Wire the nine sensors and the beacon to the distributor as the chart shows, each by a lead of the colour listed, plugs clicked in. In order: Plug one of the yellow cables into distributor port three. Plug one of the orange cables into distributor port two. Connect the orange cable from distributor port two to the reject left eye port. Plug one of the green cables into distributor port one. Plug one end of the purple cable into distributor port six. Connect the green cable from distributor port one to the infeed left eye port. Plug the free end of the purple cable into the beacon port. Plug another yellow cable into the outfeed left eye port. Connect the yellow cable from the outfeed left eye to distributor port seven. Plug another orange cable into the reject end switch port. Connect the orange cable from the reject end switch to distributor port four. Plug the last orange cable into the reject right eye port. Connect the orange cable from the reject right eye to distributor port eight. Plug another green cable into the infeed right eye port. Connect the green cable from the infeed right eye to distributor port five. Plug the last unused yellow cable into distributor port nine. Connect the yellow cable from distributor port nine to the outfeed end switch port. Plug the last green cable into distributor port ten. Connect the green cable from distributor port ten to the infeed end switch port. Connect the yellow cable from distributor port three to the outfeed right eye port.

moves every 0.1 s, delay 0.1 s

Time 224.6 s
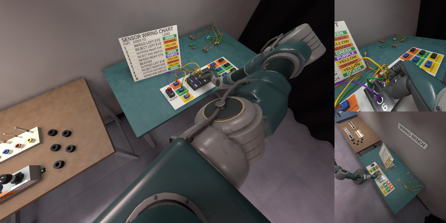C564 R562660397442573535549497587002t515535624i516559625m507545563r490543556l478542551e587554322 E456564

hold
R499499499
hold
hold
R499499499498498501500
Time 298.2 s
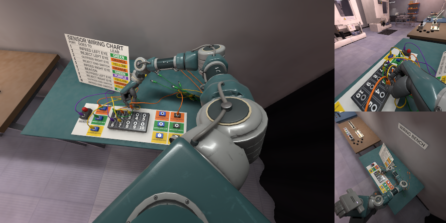C564 R449641327509578438401500485002t514535624i516559626m507545563r490543556l478542551e542579342 E456564

hold
hold
hold
hold
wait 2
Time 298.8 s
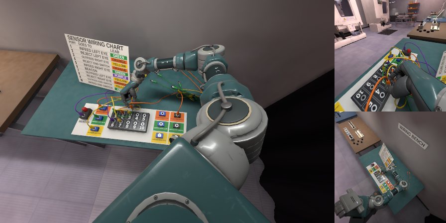C564 R449641327509578438401500485002t514535624i516559626m507545563r490543556l478542551e542579342 E456564

R504501494
R509503490t502514496
R511504488
R510504490
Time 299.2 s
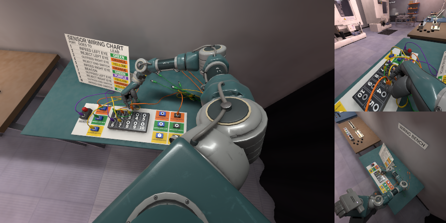C564 R451641325509578438401500485002t514535624i516559626m507545563r490543556l478542551e544579342 E456564

R507507492
R504511494
R502512496
R501509498
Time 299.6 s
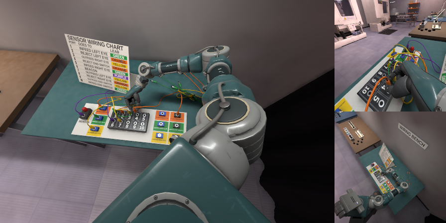C564 R454645322509578438401500485002t514535624i516559626m507545563r490543556l478542551e547580341 E456564

R500504499
hold
hold
R500500498
R501501498
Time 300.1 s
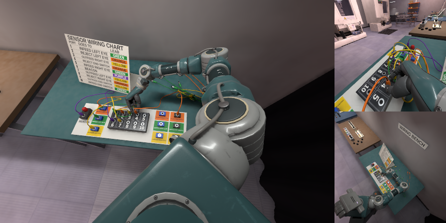C564 R454647322509578438401500485002t514535624i516559626m507545563r490543556l478542551e546581341 E456564

R501502498
R500503498
R500505498
R500505499
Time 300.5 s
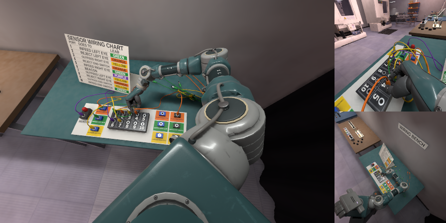C564 R454649322509578438401500485002t514535624i516559626m507545563r490543556l478542551e546581341 E456564

R500503499
hold
Rt502516495i502484495
Rt502519493i502481493
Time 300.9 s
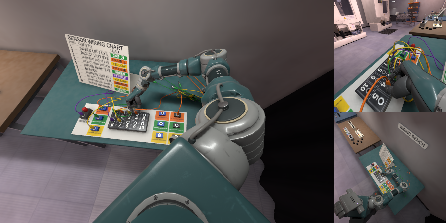C564 R454650322509578438401500485002t514535624i516559626m507545563r490543556l478542551e546582340 E456564

Rt503524491i504476490
Rt504530487i506470486
Rt505533484i507467483
R500502499t505534483i507466482
